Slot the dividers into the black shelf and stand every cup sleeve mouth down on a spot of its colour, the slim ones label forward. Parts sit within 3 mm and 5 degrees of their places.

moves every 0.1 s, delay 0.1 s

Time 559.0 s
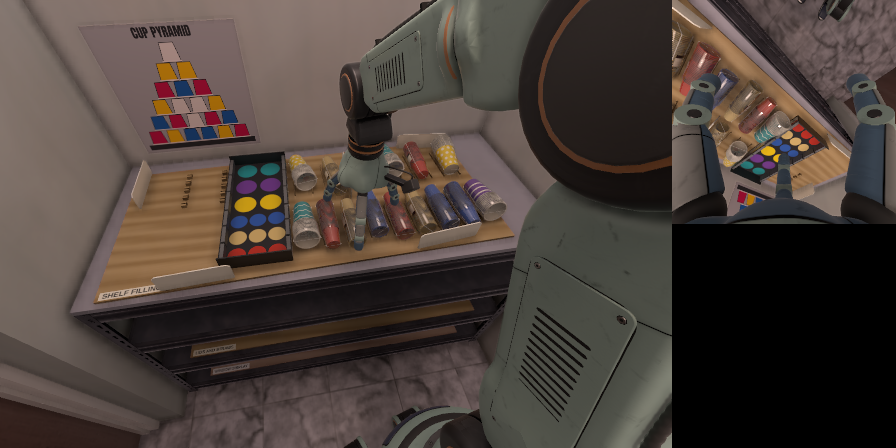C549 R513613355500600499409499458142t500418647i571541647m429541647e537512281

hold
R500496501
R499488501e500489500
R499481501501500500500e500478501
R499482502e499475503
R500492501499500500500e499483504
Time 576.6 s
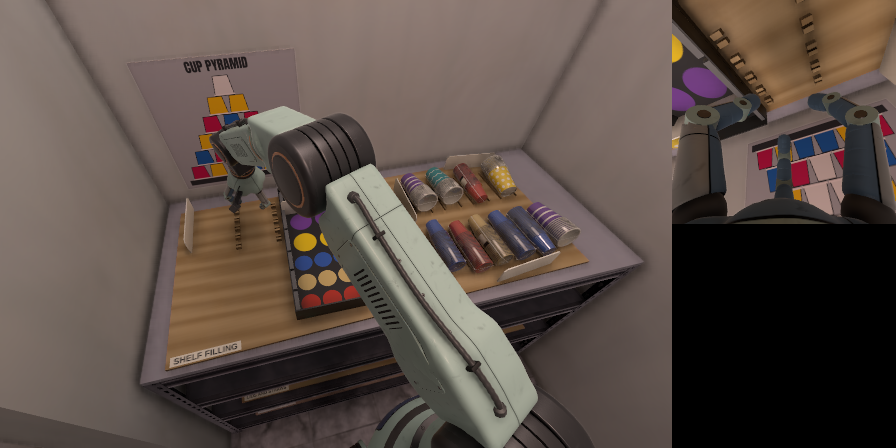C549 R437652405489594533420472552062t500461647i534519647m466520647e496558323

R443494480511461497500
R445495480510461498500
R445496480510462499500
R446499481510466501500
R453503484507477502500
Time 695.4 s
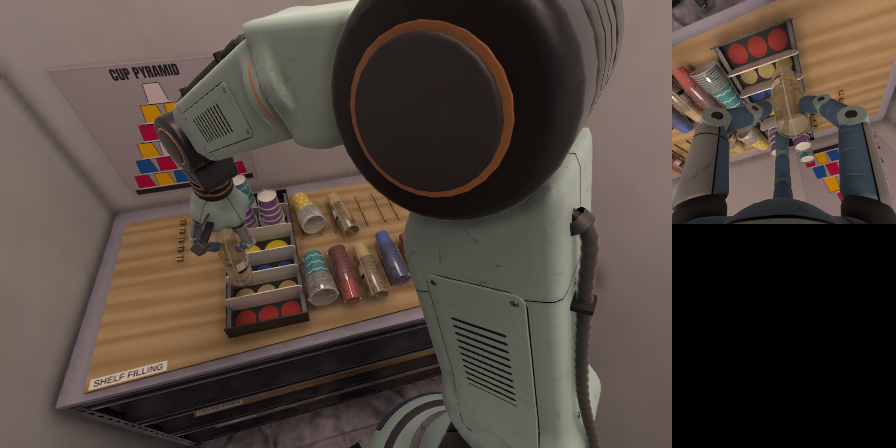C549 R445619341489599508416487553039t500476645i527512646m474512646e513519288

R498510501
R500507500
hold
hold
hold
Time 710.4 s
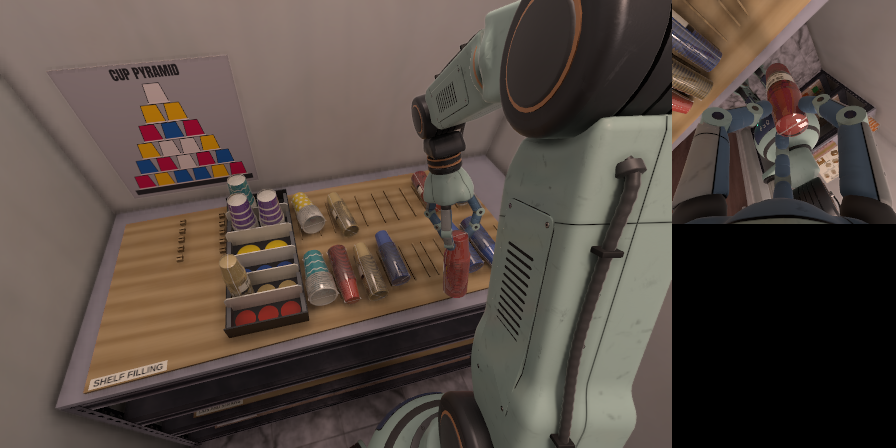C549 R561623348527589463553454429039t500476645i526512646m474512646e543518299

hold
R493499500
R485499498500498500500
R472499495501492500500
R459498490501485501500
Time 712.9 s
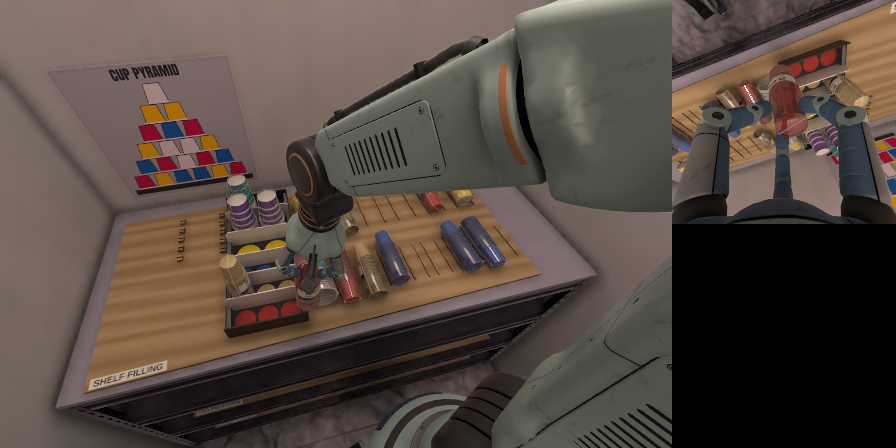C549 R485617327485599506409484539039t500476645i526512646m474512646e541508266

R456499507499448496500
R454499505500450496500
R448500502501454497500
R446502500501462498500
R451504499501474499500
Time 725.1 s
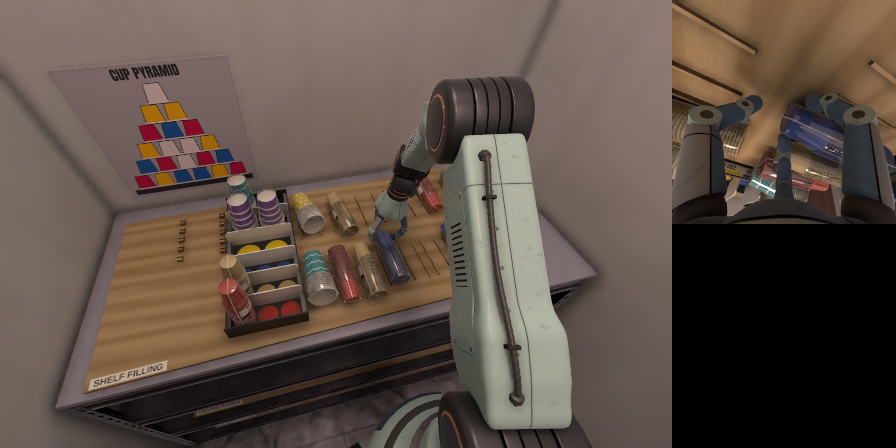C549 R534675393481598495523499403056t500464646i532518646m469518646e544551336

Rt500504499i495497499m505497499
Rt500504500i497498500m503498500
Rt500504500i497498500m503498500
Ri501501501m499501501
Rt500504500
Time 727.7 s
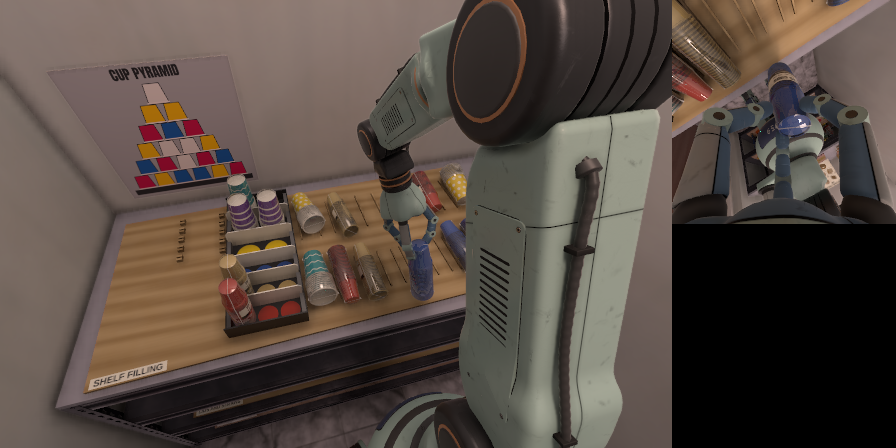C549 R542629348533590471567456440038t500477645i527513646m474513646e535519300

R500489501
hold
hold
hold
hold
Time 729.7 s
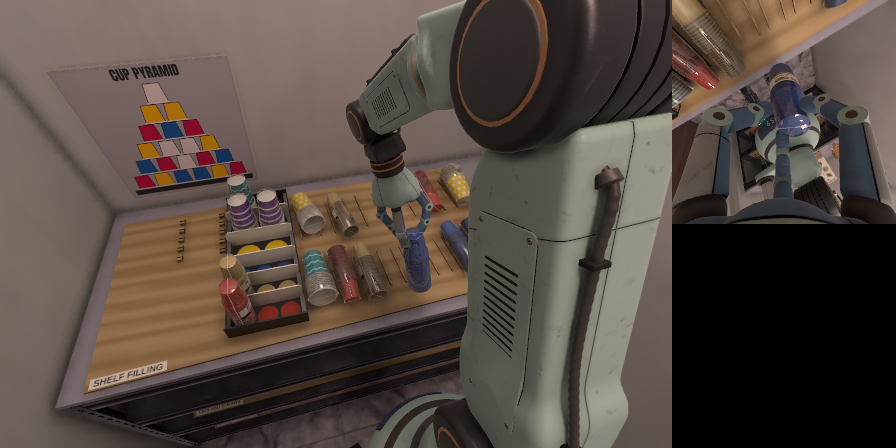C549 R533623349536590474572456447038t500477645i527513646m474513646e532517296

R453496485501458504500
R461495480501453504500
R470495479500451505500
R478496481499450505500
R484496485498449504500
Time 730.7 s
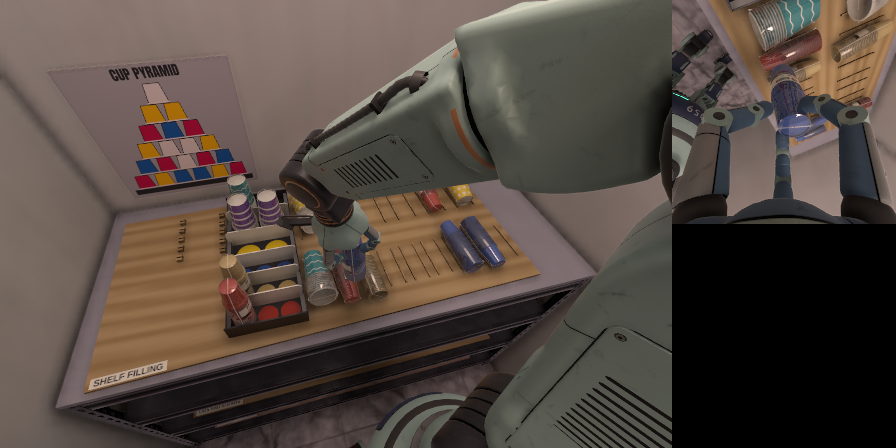C549 R506619338512596527538471588038t500477645i527513646m474513646e542508266

R491497514495451500500
R488497518496451499500
R485497521496450498500
R481497524496448498500
R478497526497449497500
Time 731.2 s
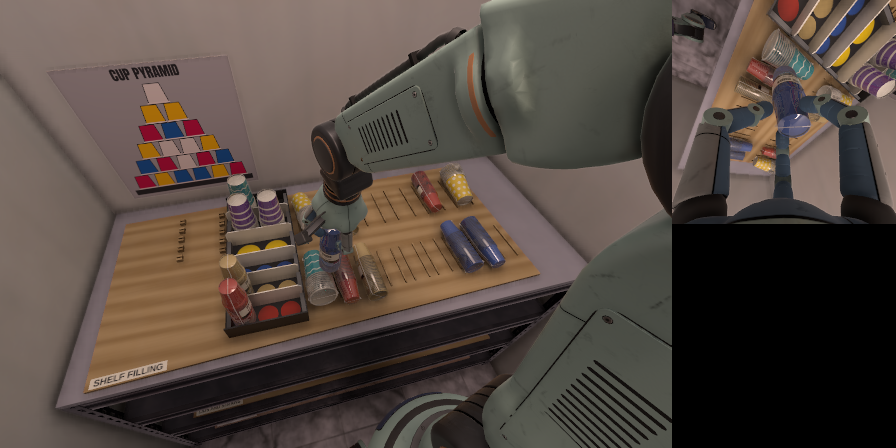C549 R498617347490598518450480584038t500477645i527513646m474513646e538509273

R473497526498448497500
R469498525498448496500
R465498523499448496500
R462498521500450496500
R460498518501450496500
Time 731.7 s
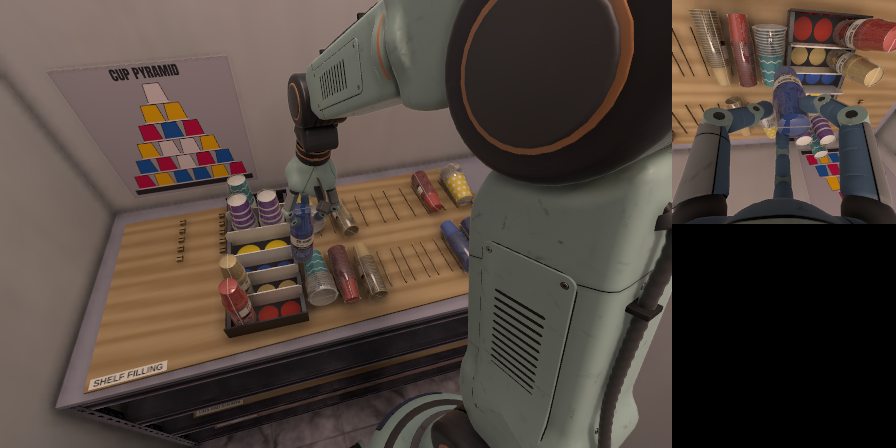C549 R483616359487599502402486515038t500477645i527513646m474513646e529515289

R457498514502449496500
R455498510503449497500
R453498506503451498500
R449499499503454498500
R448501493503460499500
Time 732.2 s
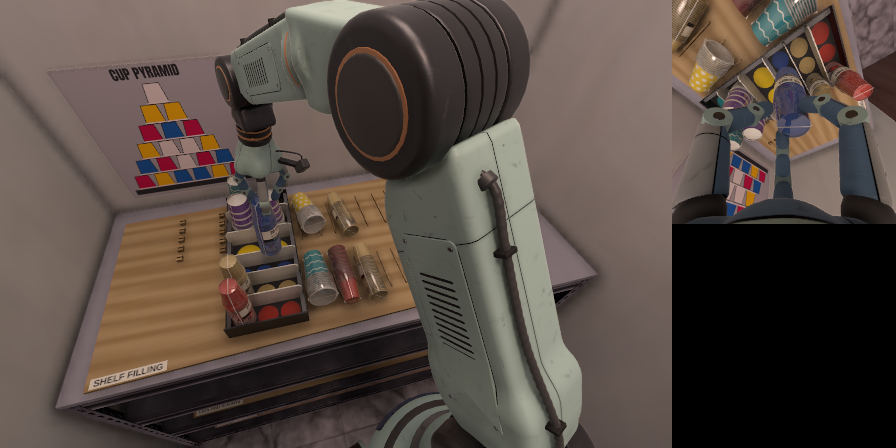C549 R460615366495600496431494428038t500477645i527513646m474513646e514526303

R454505490502473500500
R465510491502485500500
R479513495
R492514499
R500511500500500501500
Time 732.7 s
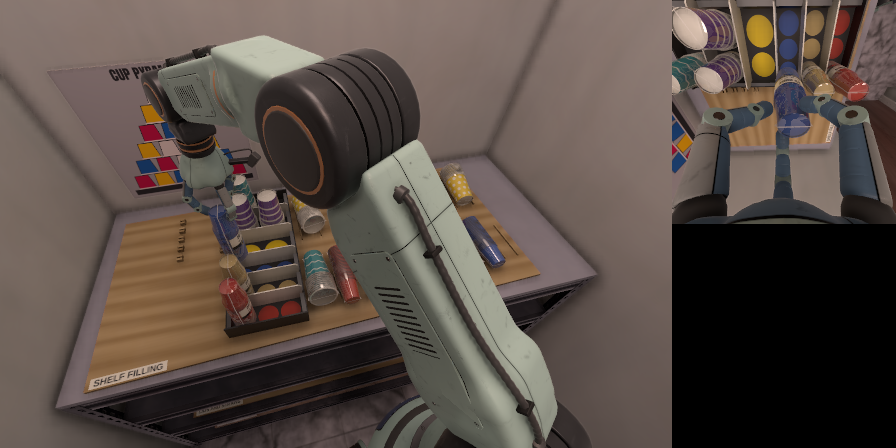C549 R438619362498600498470498405038t500477645i527513646m474513646e501535305

R501507500
R500503500500500500500
R500501500
hold
hold
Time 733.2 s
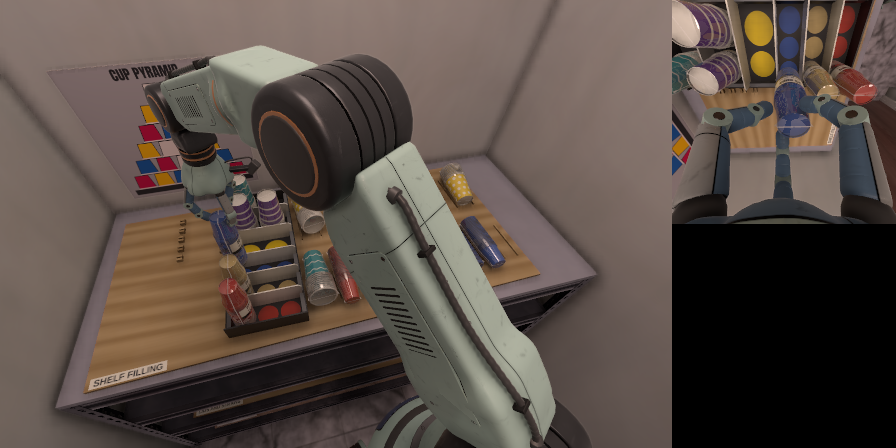C549 R438622362498600498470497405038t500477645i527513646m474513646e500536305

hold
hold
hold
hold
hold
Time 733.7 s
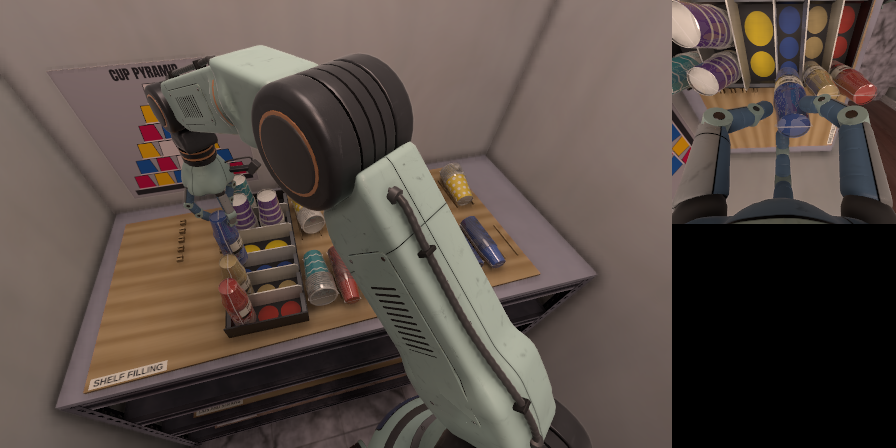C549 R438622362498600498470497405038t500477645i527513646m474513646e500536305

hold
hold
hold
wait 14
R501503499
R501507498
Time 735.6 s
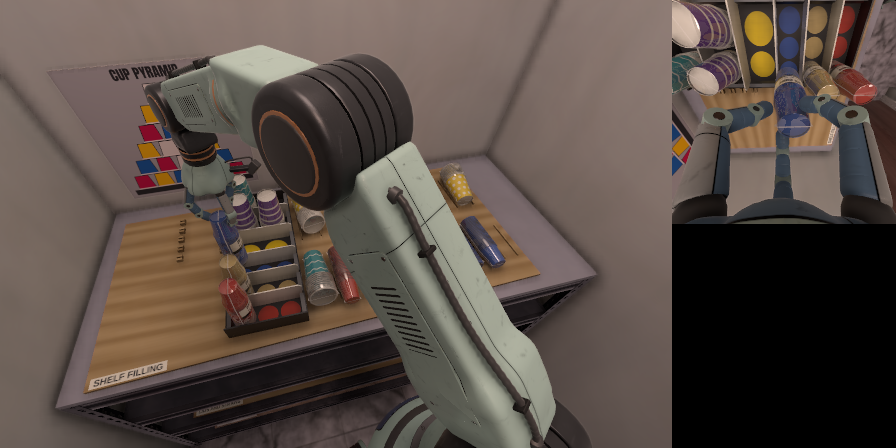C549 R438623362498600498470497405038t500477645i527513646m474513646e500536305

R502510497
R502512497499500501500
R502515499
R501516501
R500517501499500500500
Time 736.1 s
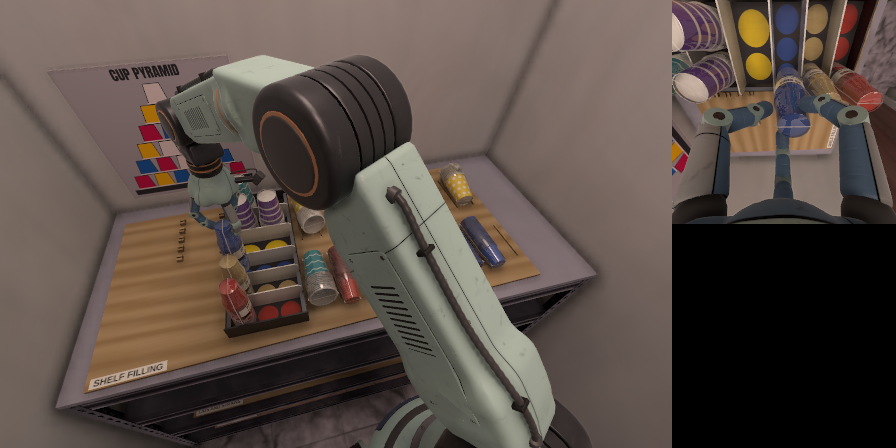C549 R439630361497600497470496405038t500477645i527513646m474513646e500537306

R500517500
R500515500
R500513500
R499512501
R498510501
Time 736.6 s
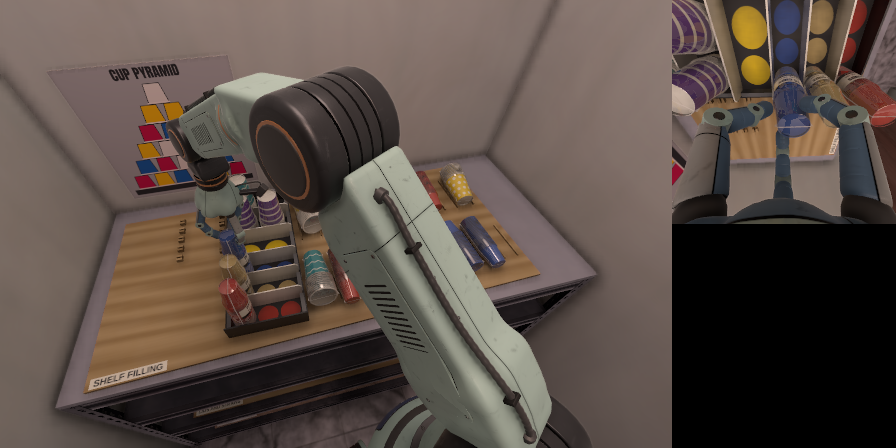C549 R439638361497600496470495405038t500477645i527513646m474513646e498539308

R499507501
R499505500
R500503500
R500502500
hold
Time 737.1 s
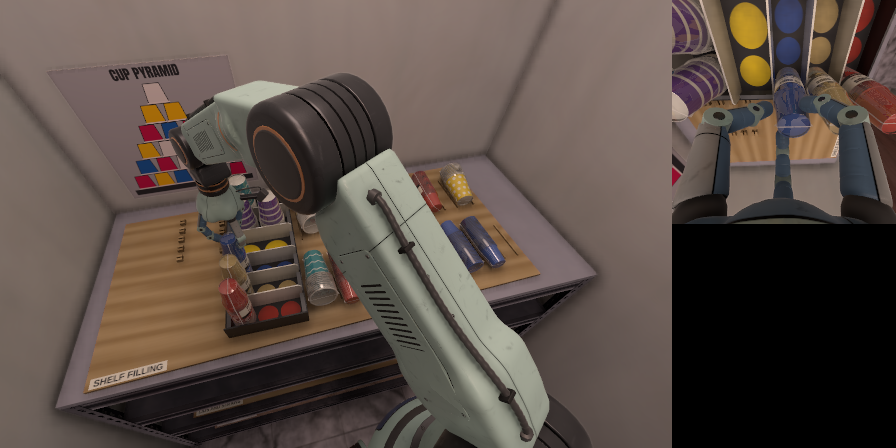C549 R438641362497600496470496405038t500477645i527513646m474513646e497541309

hold
hold
hold
hold
R500501500
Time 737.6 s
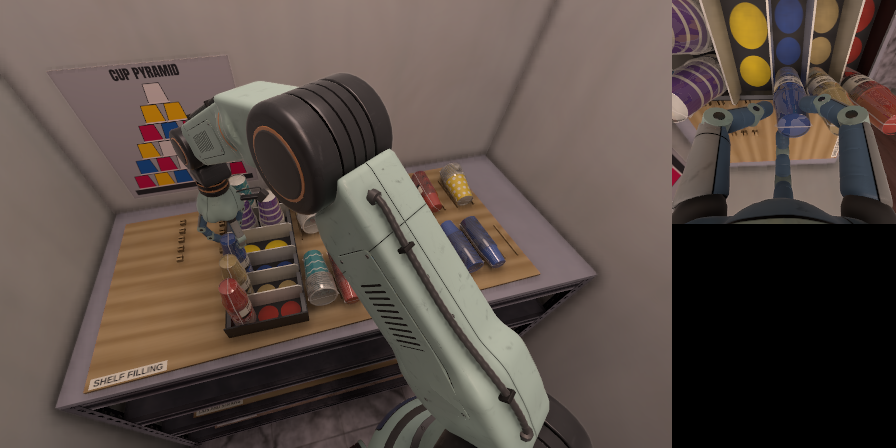C549 R438641362497600496470496405038t500477645i527513646m474513646e497541309

R500502500t500496500i496500499m503500499
R500502500t500491501i501503500m499503500
Rt500489502i503505501m496505501
Rt500491501i504505500m496505500
R499500499i503504501m496504501
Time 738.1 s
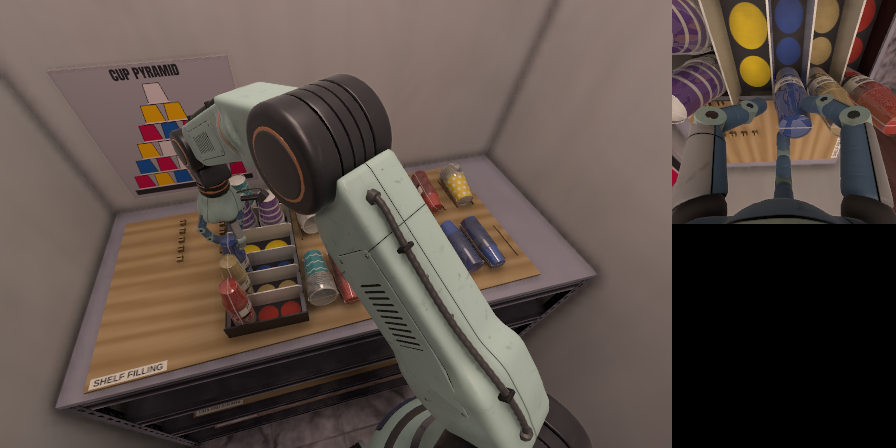C549 R438642362497600496470496405049t500468646i529516646m472516647e497541309

Rt500498500i502501500m498501500
R500500500
Ri500499500
hold
hold
R500495500t500494500i505503500m495503500
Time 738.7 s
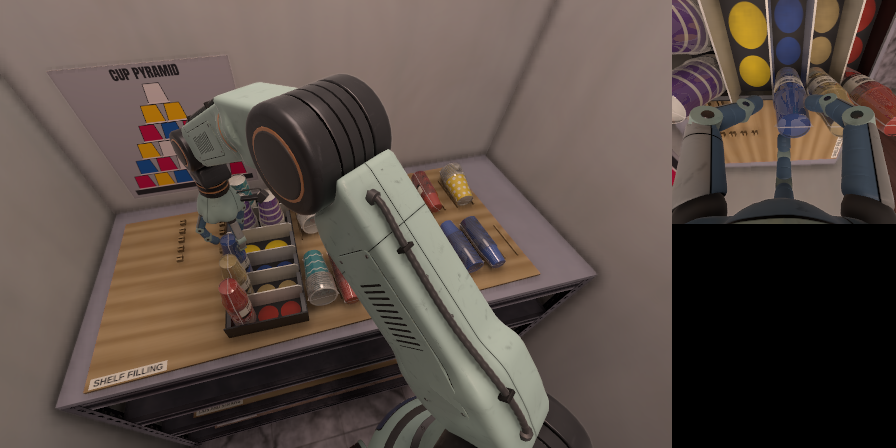C549 R438642361497600496470496405055t500465647i531517647m469518647e497541309

R501490500t500492500i507504500m493504500
R506484502i506504500
R514482505
R529485510500503500500
R545491516499506500500
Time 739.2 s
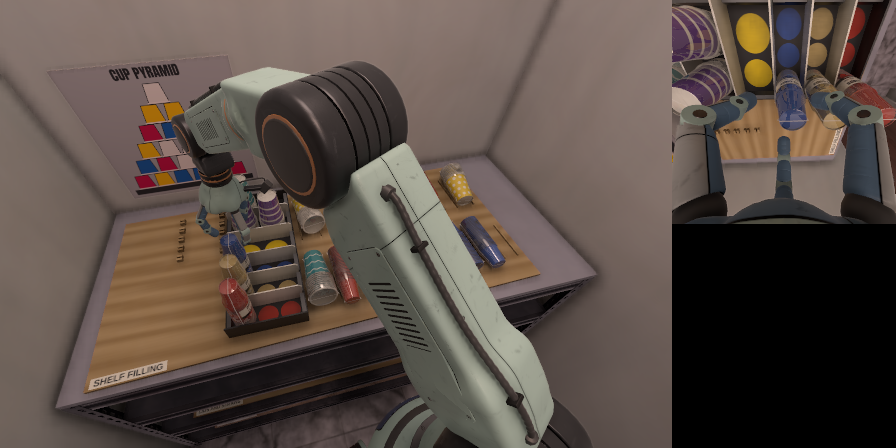C549 R443635363497600496469496405070t500457647i537521647m463521647e500538308

R554496519499512500500
R558500520499518500500
R560503520498524500500
R560505521498529500500
R559506521498532501500
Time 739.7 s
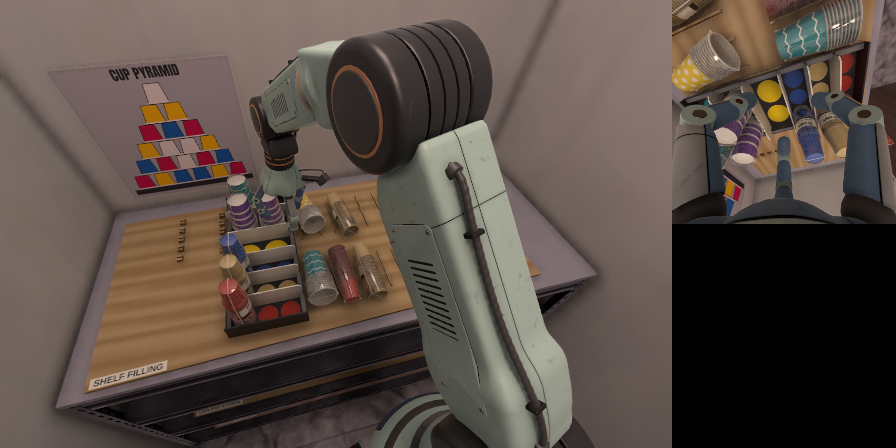C549 R473634374494600495440493421070t500457647i537521647m463521647e515531310

R559507521498533501500
R559506520499533501500
R559506520499533501500
R560507520499534502500
R559508521500533502500
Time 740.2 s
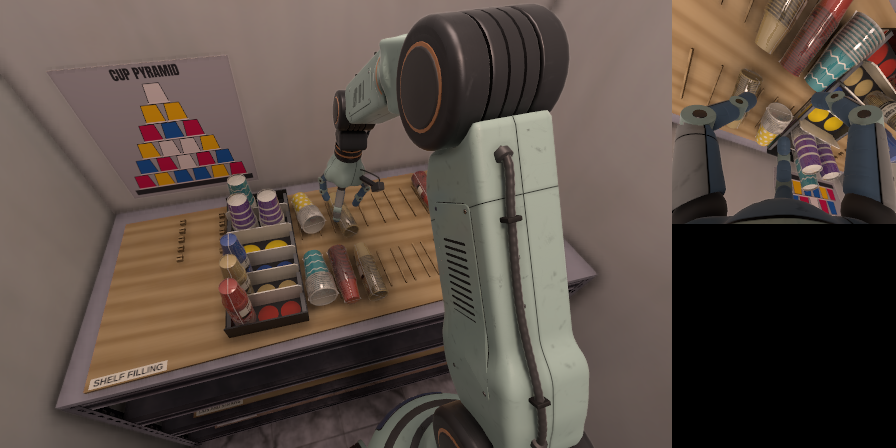C549 R510638387488599498403488479070t500457647i537521647m463521647e532529315

R558507520500533501500
R558507520500533501500
R560507520500533502500
R560507520501534502500
R560507520501534502500
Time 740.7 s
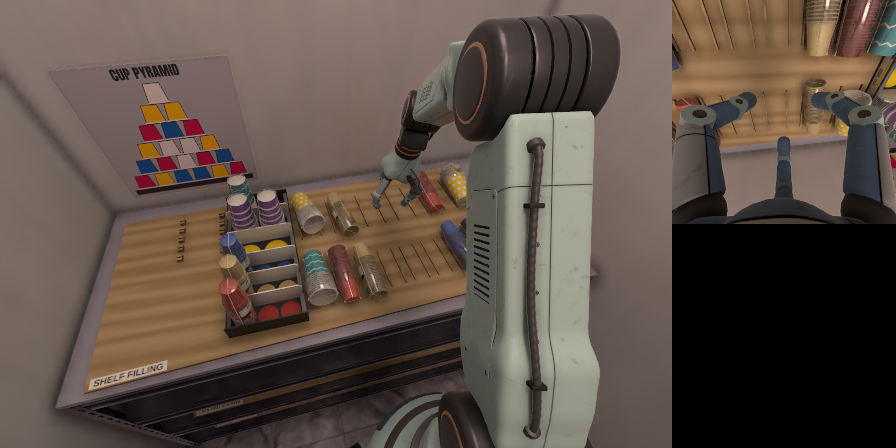C549 R539641397485599505408484535070t500457647i537522647m463521647e543532320

R559507520501533502500
R559507520502533501500
R557507520502533501500
R557508521502532501500
R558510521502531500500
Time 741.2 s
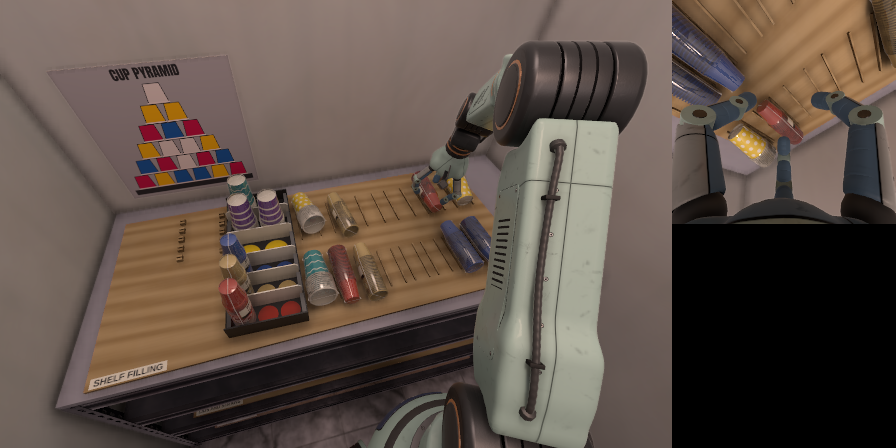C549 R571645408488598516448480583070t500457647i537522647m463521647e558538326

R558511521502526500500
R557512521502521500500
R552514519501514500500
R544517518501508499500
R530519514501504499500
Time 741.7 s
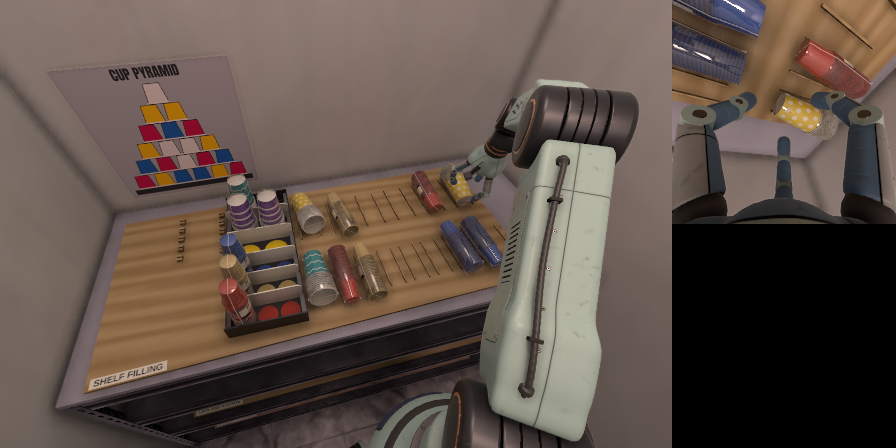C549 R602652420495598521484479596070t500457647i537522647m462521647e572553333

R514519508
R504514504
R500509502
R499504501
hold
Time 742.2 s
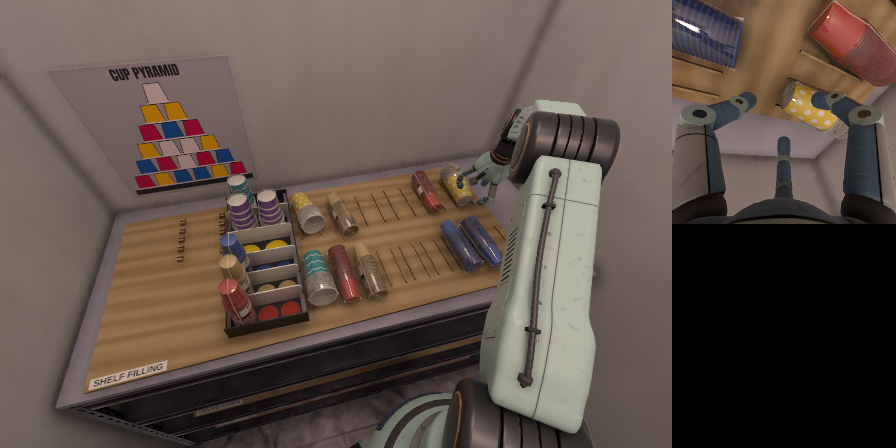C549 R608660423496598522486478597070t500457647i537522647m462521647e578563337

hold
hold
R500505501
R500512502
R499521505
R499527507
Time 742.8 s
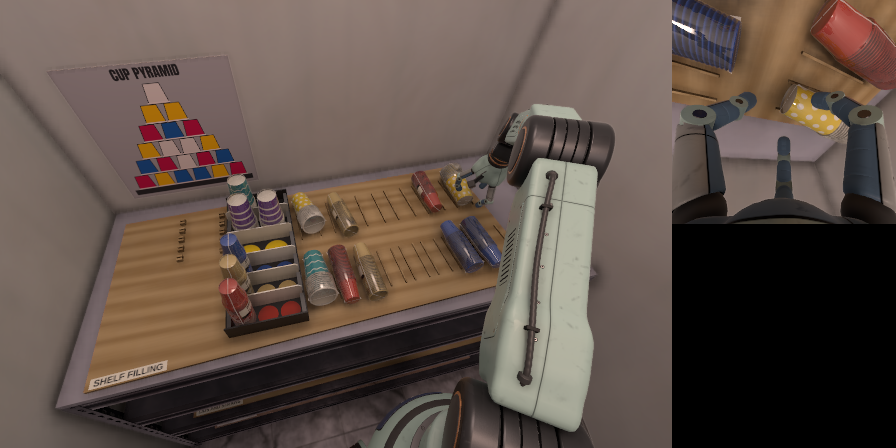C549 R608664424496598522486478597070t500457647i537522647m462521647e578565338

R499528505
R499522504
R499515503
R500509502
hold
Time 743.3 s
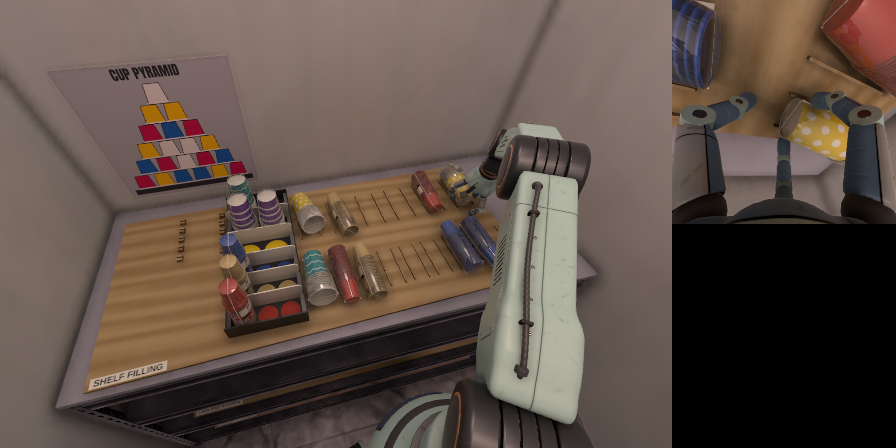C549 R607675426496598522486478597070t500457647i537522647m462521647e578575341

R500501500
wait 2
Rt500512500i490494500m510494500
hold
R500501499500501500500t500512500i490494500m511494500
R500501499t500499500i497499499m503499499
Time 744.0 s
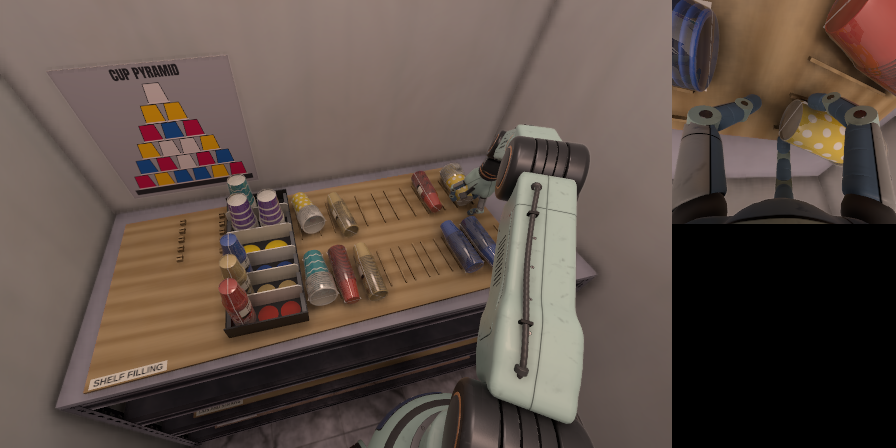C549 R607676426496597522486478597057t500467647i534518647m466518647e578575341

Rt500500499i493497498m507497498
Ri492496497m508496497
Rt500502499
R500501500i492497498m508497498
hold
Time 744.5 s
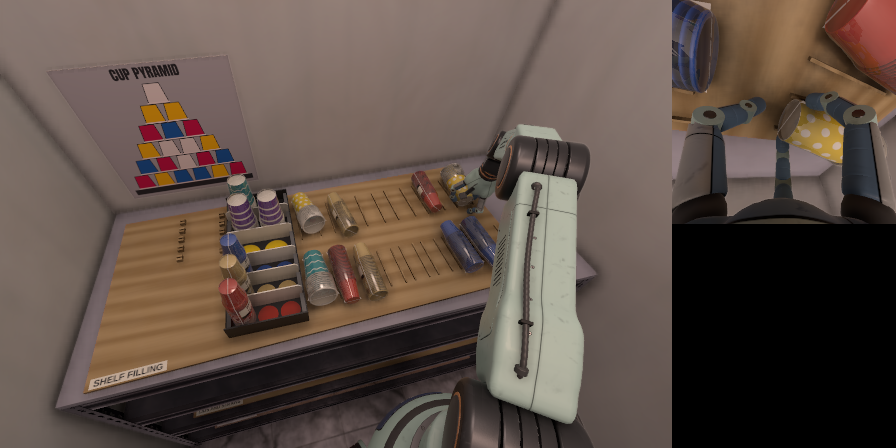C549 R607676426496597522487478597054t500468646i533516646m467516646e579576341

hold
R500497501
R499491502
R499482506
R499475510502500500500
R497468518510500502500
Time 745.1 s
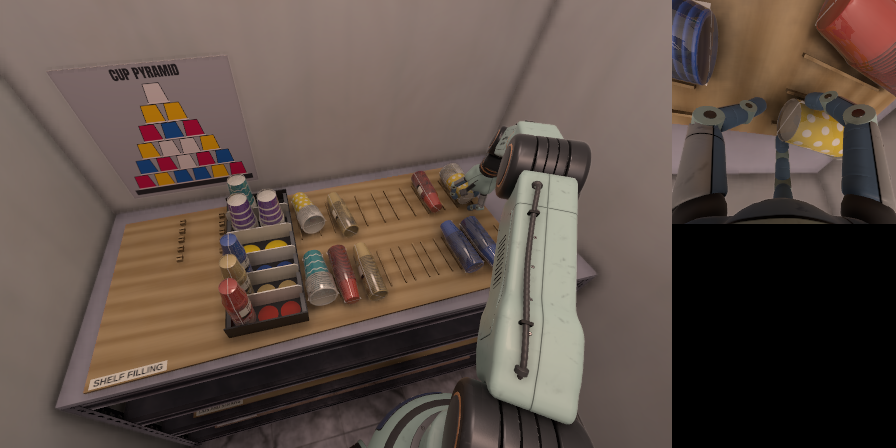C549 R607671428496597522487478597054t500469646i533516646m467516646e578573341

R496465525520499503500
R495469532526499504500
R495474538528500504500
R496481540524501503500
R497483539517501502500
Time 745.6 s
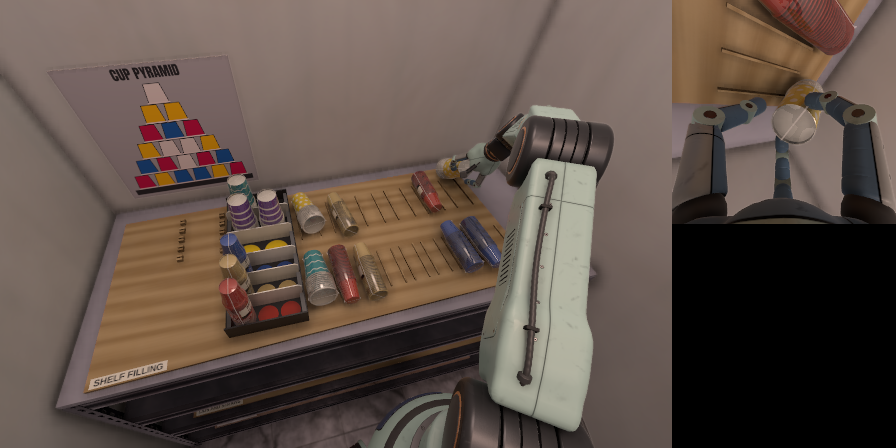C549 R604655444491583555489444582054t500469646i533516646m467516646e578565338

R497477531509500501500
R497468520
R498461509
R499460503
R500470500
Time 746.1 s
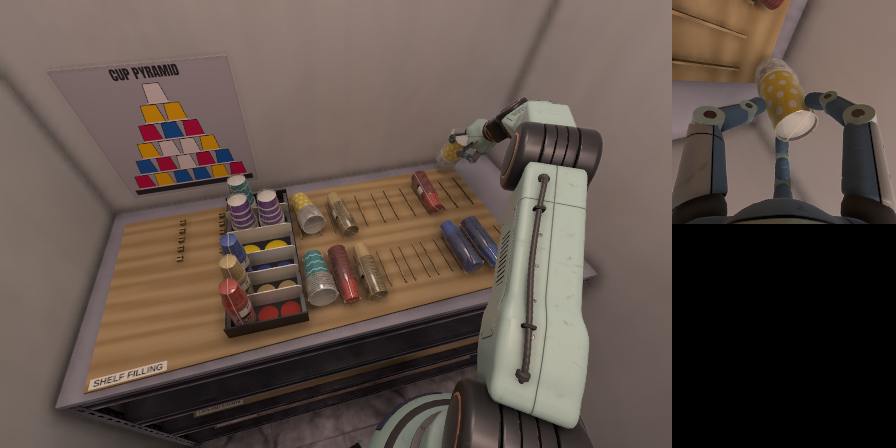C549 R603640458490574567490432573054t500469646i533516646m467516646e577567339

R500482500
R501491500
hold
R500500500
hold
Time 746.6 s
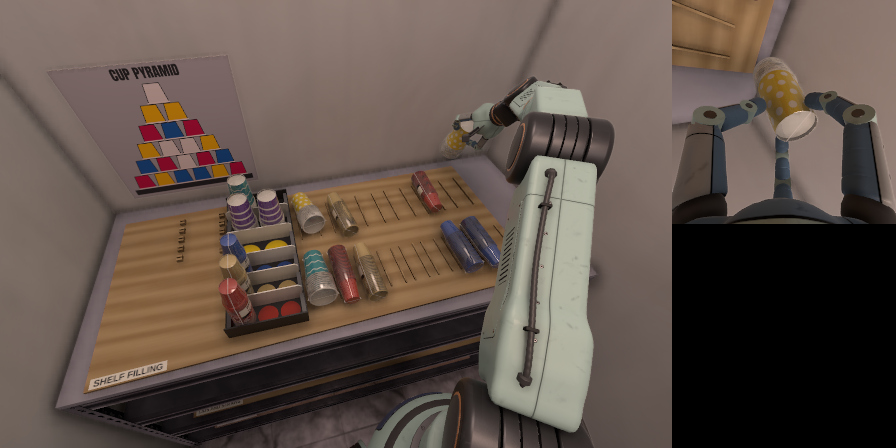C549 R603630458490574567490432573054t500469646i533516646m467516646e576564338

hold
hold
hold
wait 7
R494500496
R487500491
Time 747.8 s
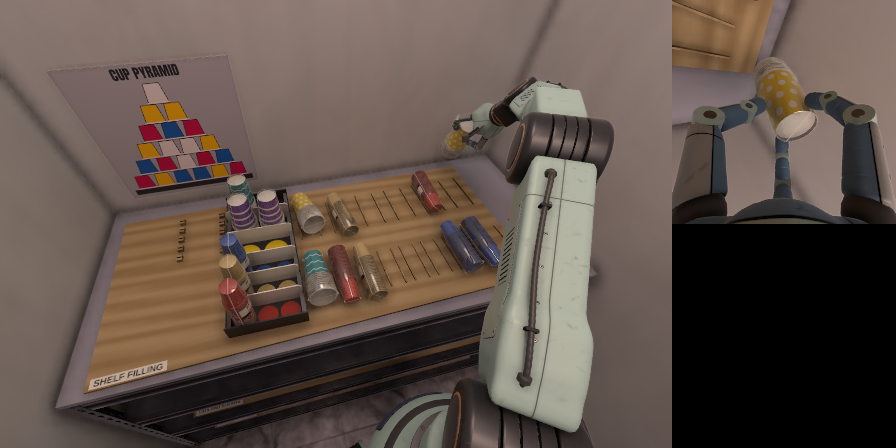C549 R602631457490574567490432573054t500469646i533516646m467516646e576562337

R475498484500501500500
R463497477499502500500
R455497472498503500500
R448497469496504500500
R445496469495506500500
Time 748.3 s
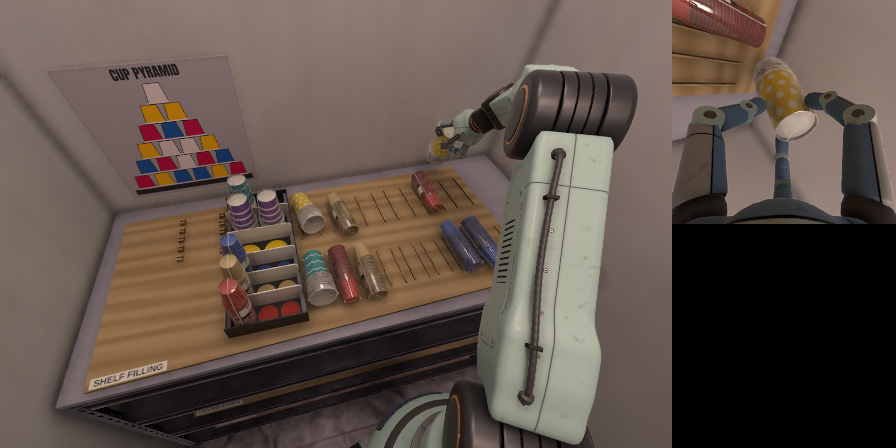C549 R582629444493575566494434575054t500469646i533516646m467516646e563543329

R444495470494507500500
R444495471493508500500
R445495472493509500500
R445495473493509500500
R444495473493509501500
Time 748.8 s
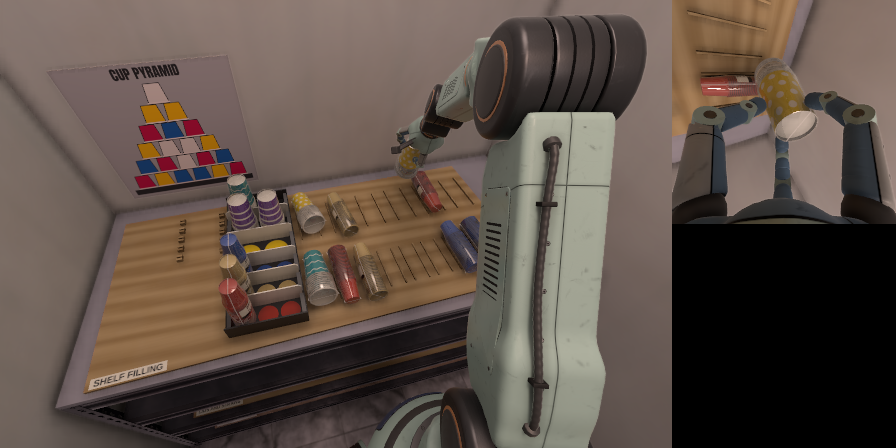C549 R554627429502582558504442581054t500469646i533516646m467516646e548532320

R445495472494509501500
R446495472494509501500
R445495473493510501500
R444495472493510502500
R445495472493510502500
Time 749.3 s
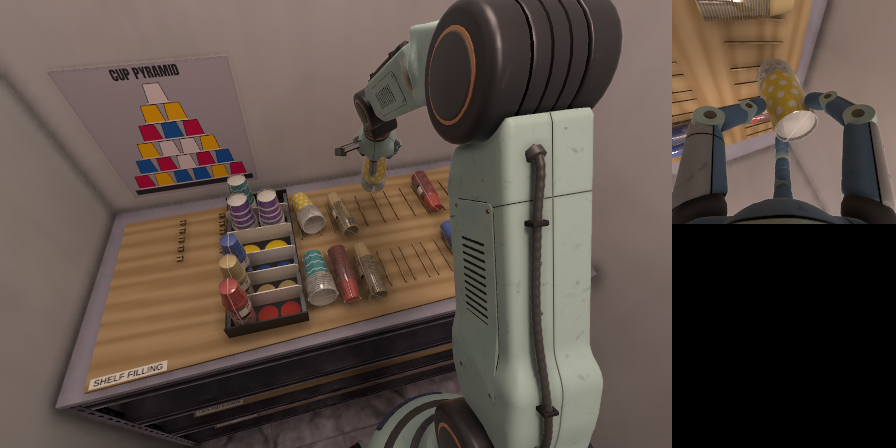C549 R521624412511588546521453586054t500469646i533516646m467516646e532525310

R445496472493510503500
R445497472493510503500
R445496472493510503500
R445496472494509503500
R445497473494509503500
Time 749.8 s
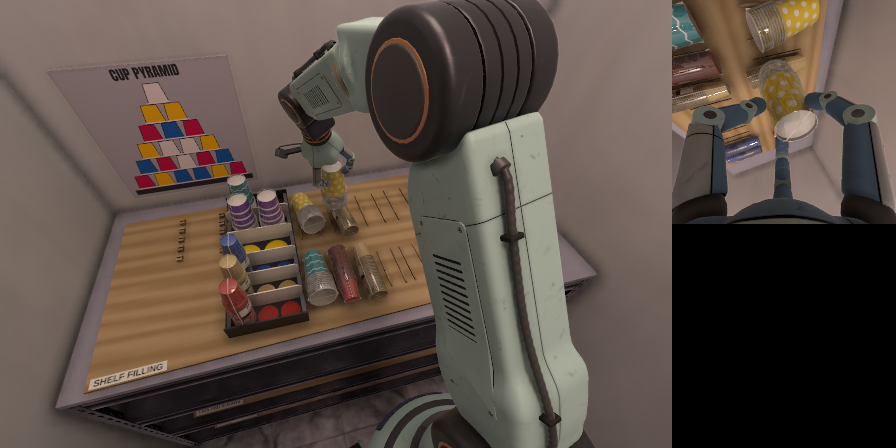C549 R494622397514593533537464585054t500469646i533516646m467516646e522526307

R444497473493510504500
R444498473493510504500
R444498474495509504500
R444498476496507504500
R444499480496506503500
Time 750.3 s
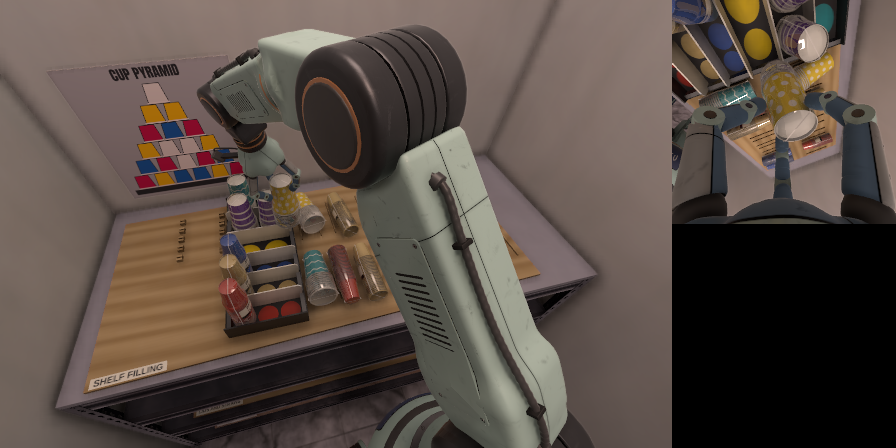C549 R462621382513597521554475580054t500469646i533516646m467516646e509531306

R445501484497504502500
R452506488498502501500
R464510492
R480513496500500501500
R493514499
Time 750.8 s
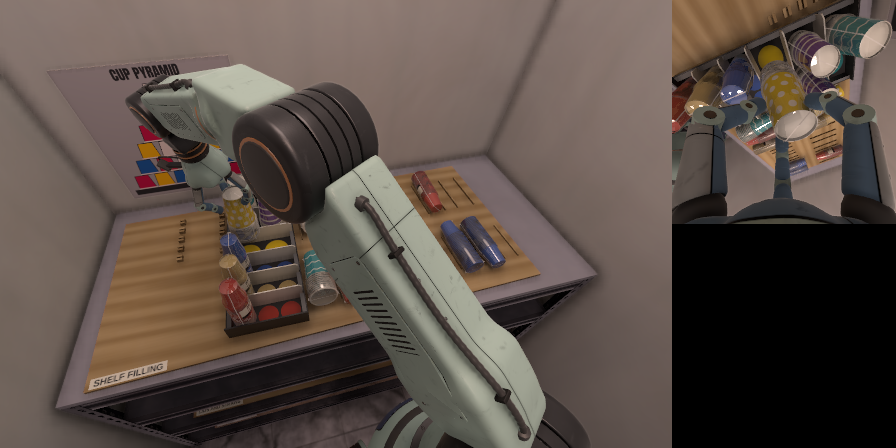C549 R437625374512598516559480578054t500469646i533516646m467516646e493544308

R499511500
R500507500
hold
hold
hold
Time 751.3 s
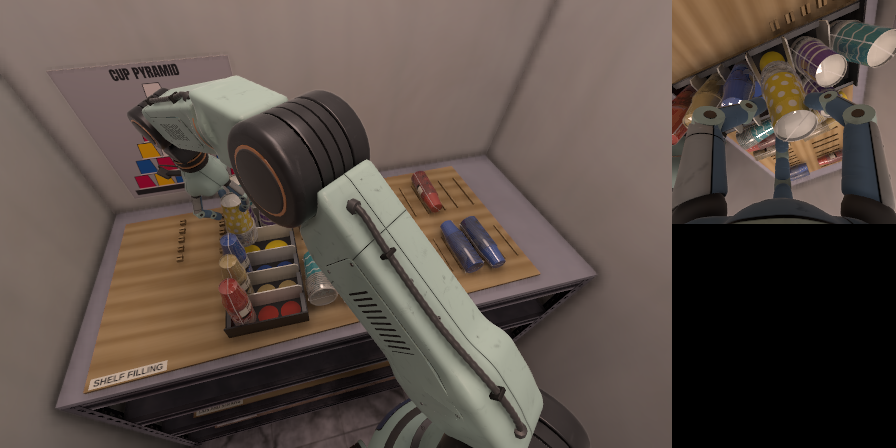C549 R436628374512598516559480578054t500469646i533516646m467516646e492544308

hold
hold
hold
hold
hold
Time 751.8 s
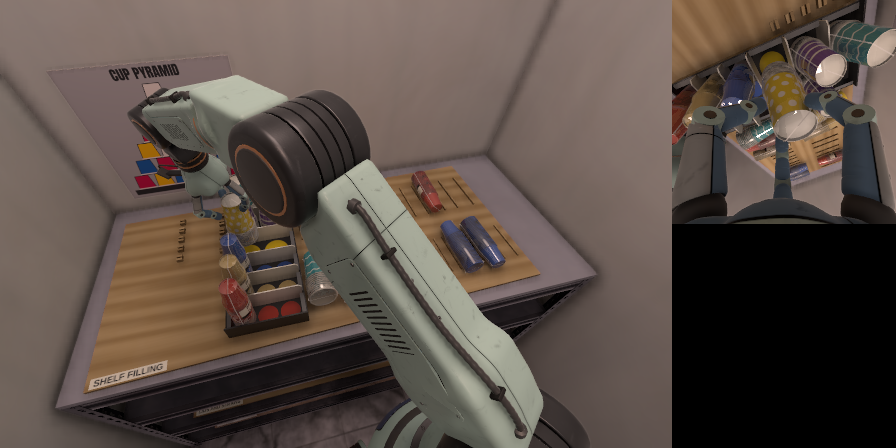C549 R436628374512598516559480578054t500469646i533516646m467516646e492544308

hold
hold
hold
hold
hold
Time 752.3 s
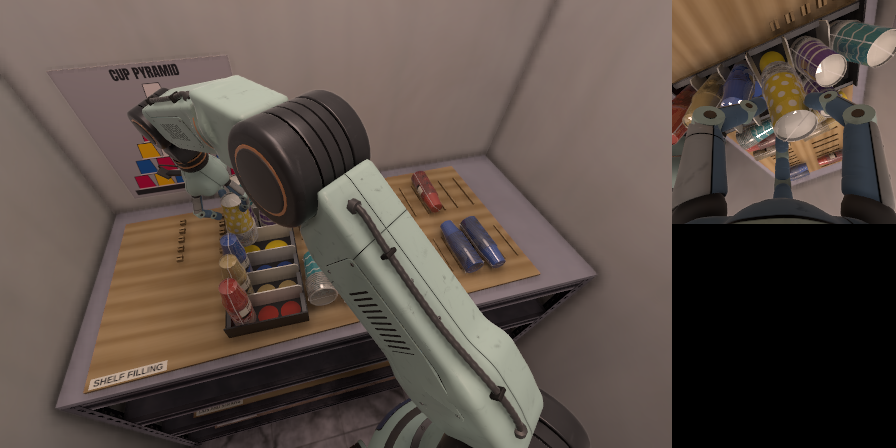C549 R436628374512598516559480578054t500469646i533516646m467516646e492544308

hold
hold
hold
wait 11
R500508499
R499517498
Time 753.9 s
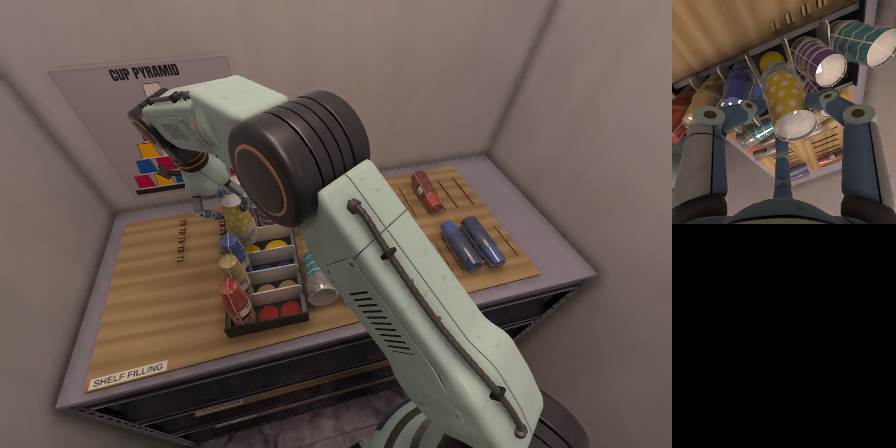C549 R436628374512598516559480578054t500469646i533516646m467516646e492544308

R497522499
R497524500
R497523500
R498521499
R499517500
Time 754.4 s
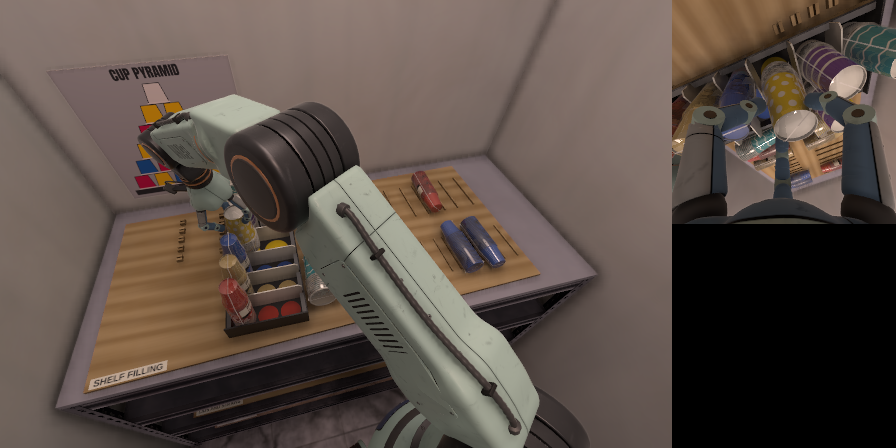C549 R435641374512598516559480578054t500469646i533516646m467516646e489549310

R499514500
R499510500
R499506500
hold
R500501500
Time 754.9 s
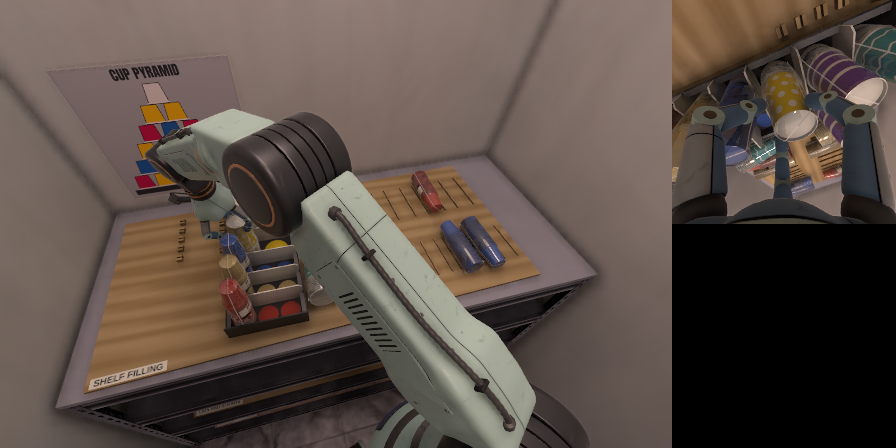C549 R435647374512598516559480578054t500469646i533516646m467516646e488551311

hold
hold
hold
hold
hold
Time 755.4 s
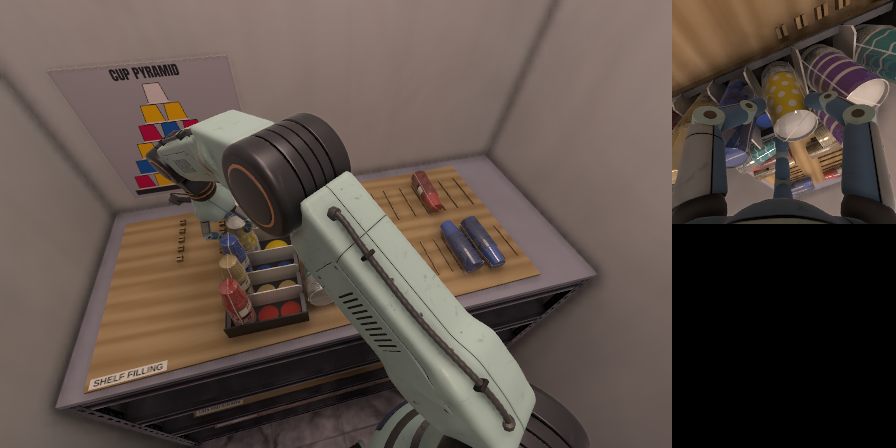C549 R435647374512598516559480578054t500469646i533516646m467516646e488552311

R500501500t500499500
R500502500t500496500i496502499m504501499
R500502500t500491501i502504500m498504500
Rt500490501i504506500m496506500
R499501499i504505500m496505500
